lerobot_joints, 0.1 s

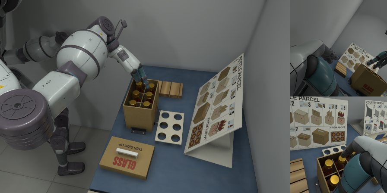R joints 82 59 -79 128 41 -103 136, 610 -264 201, 26 17 -95, 40 -91 -6, 85, tips 21 -14 152, 22 129 153, 9 54 93. L joints -19 5 0 138 66 -38 11, 407 46 144, 29 -91 -28, -94 -23 -24, 119, tips 21 13 152, 30 -130 154, 6 -130 154. Torso joints 540. Camera 528 -943 776, 11 69 -72, 98 -20 -3
{"right_j1.pos": 82.4, "right_j2.pos": 58.7, "right_j3.pos": -78.7, "right_j4.pos": 128.2, "right_j5.pos": 41.3, "right_j6.pos": -103.4, "right_j7.pos": 136.3, "right_grip.pos": 72, "right_thumb_x.pos": 21.5, "right_thumb_y.pos": -14.1, "right_thumb_z.pos": 151.7, "right_index_x.pos": 22.2, "right_index_y.pos": 129.3, "right_index_z.pos": 152.9, "right_middle_x.pos": 8.6, "right_middle_y.pos": 54.2, "right_middle_z.pos": 93.0, "left_j1.pos": -19.4, "left_j2.pos": 5.0, "left_j3.pos": 0.2, "left_j4.pos": 137.7, "left_j5.pos": 65.7, "left_j6.pos": -37.8, "left_j7.pos": 10.6, "left_grip.pos": 100, "left_thumb_x.pos": 21.4, "left_thumb_y.pos": 13.5, "left_thumb_z.pos": 151.9, "left_index_x.pos": 29.9, "left_index_y.pos": -129.6, "left_index_z.pos": 153.6, "left_middle_x.pos": 5.8, "left_middle_y.pos": -130.1, "left_middle_z.pos": 154.5, "t1.pos": 539.6}

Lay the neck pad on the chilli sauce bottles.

{"right_j1.pos": 83.8, "right_j2.pos": 60.7, "right_j3.pos": -79.2, "right_j4.pos": 127.5, "right_j5.pos": 42.1, "right_j6.pos": -100.5, "right_j7.pos": 132.9, "right_grip.pos": 65, "right_thumb_x.pos": 21.5, "right_thumb_y.pos": -6.1, "right_thumb_z.pos": 153.8, "right_index_x.pos": 21.2, "right_index_y.pos": 119.3, "right_index_z.pos": 154.9, "right_middle_x.pos": 8.6, "right_middle_y.pos": 54.1, "right_middle_z.pos": 92.7, "left_j1.pos": -19.3, "left_j2.pos": 4.9, "left_j3.pos": 0.2, "left_j4.pos": 137.9, "left_j5.pos": 65.5, "left_j6.pos": -37.9, "left_j7.pos": 10.7, "left_grip.pos": 100, "left_thumb_x.pos": 21.3, "left_thumb_y.pos": 13.5, "left_thumb_z.pos": 151.9, "left_index_x.pos": 29.9, "left_index_y.pos": -129.5, "left_index_z.pos": 153.6, "left_middle_x.pos": 5.8, "left_middle_y.pos": -130.1, "left_middle_z.pos": 154.5, "t1.pos": 538.8}
